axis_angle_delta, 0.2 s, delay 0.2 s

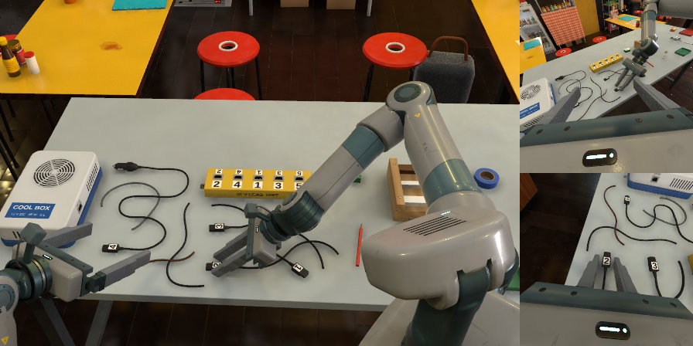R 574 -139 818, 57 44 -70, 60 -80 0, 34. L 608 77 1073, 12 -87 -48, -99 -15 2, 128. Camera -11 384 1836, 47 -55 -69, -77 -63 -3

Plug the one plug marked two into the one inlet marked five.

right position: 0.0 0.0 0.0; rotation: -0.28 -0.96 0.01 0.4; gripper: 2.0
left position: 0.0 0.0 0.0; rotation: -0.04 -0.99 0.11 0.1
